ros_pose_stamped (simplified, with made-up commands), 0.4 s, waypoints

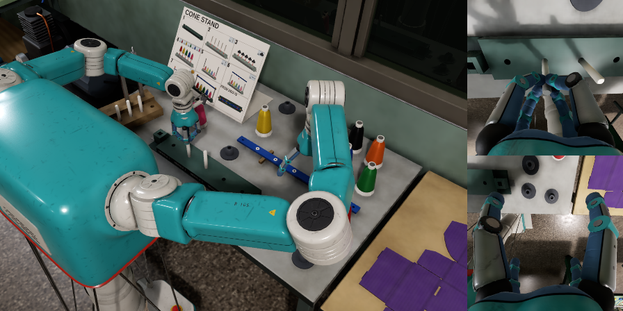R 378 -417 341, -1 0 -100, -72 -69 1, 126, tips 0 -73 123, 72 0 123, 0 72 123, -72 0 123. L 436 60 109, -2 -4 -100, 68 -74 2, 4, tips 0 9 121, 6 0 122, 0 -9 122, -12 0 122. Base. Camera -266 -723 1116, 53 44 -72, 63 -77 -1
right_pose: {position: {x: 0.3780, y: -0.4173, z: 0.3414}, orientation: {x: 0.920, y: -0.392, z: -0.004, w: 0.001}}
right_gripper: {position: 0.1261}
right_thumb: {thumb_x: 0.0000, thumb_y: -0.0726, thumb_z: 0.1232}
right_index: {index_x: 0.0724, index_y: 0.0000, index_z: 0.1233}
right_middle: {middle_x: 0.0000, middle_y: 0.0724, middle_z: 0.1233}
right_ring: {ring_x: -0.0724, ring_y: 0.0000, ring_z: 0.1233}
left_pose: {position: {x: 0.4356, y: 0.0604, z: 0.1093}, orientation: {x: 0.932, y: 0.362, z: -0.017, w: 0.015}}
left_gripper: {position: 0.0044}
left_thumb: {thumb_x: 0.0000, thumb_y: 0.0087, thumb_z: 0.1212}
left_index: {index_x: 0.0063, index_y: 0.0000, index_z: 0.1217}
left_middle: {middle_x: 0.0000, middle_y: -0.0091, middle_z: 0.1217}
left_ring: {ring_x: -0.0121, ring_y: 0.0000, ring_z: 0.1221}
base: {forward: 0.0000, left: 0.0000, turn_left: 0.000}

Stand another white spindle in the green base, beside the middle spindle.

right_pose: {position: {x: 0.3786, y: -0.4173, z: 0.3411}, orientation: {x: 0.920, y: -0.392, z: -0.005, w: 0.001}}
right_index: {index_x: 0.0723, index_y: 0.0000, index_z: 0.1233}
right_middle: {middle_x: 0.0000, middle_y: 0.0723, middle_z: 0.1233}
right_ring: {ring_x: -0.0723, ring_y: 0.0000, ring_z: 0.1233}
left_pose: {position: {x: 0.4356, y: 0.0607, z: 0.0955}, orientation: {x: 0.932, y: 0.362, z: -0.018, w: 0.014}}
left_gripper: {position: 0.0000}
left_thumb: {thumb_x: -0.0010, thumb_y: -0.0163, thumb_z: 0.1007}
left_index: {index_x: -0.0267, index_y: 0.0010, index_z: 0.0918}
left_middle: {middle_x: -0.0030, middle_y: 0.0257, middle_z: 0.0893}
left_ring: {ring_x: 0.0258, ring_y: 0.0000, ring_z: 0.0839}
